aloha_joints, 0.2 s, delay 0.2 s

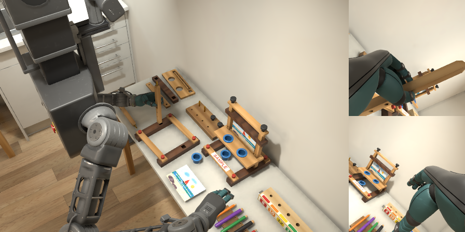R joints -50 26 81 120 111 -76 -50, 236 -562 372, 39 14 -91, 86 30 41, 96, tips 15 -12 123, 21 106 124, 4 106 125, -13 107 122. L joints -19 25 -13 95 -32 43 146, 408 129 173, 9 -97 21, -100 -9 1, 15, tips 15 -30 124, 24 -61 126, 6 -61 125, -10 -43 56. Torso joints 559. Base. Camera -114 -946 1366, 34 59 -73, 85 -53 -3
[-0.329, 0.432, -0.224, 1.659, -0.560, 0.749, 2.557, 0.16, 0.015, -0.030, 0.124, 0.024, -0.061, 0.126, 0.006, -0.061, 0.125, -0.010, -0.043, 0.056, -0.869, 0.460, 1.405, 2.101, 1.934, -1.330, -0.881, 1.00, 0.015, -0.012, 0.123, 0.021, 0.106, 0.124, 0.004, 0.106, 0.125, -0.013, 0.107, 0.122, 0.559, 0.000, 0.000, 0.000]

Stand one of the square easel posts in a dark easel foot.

[-0.323, 0.416, -0.228, 1.622, -0.554, 0.768, 2.537, 0.01, 0.017, -0.043, 0.121, 0.023, -0.054, 0.124, 0.005, -0.056, 0.122, -0.010, -0.043, 0.056, -0.869, 0.460, 1.406, 2.101, 1.935, -1.331, -0.881, 1.00, 0.015, -0.012, 0.123, 0.021, 0.106, 0.124, 0.004, 0.106, 0.125, -0.013, 0.107, 0.122, 0.559, 0.000, 0.000, 0.000]
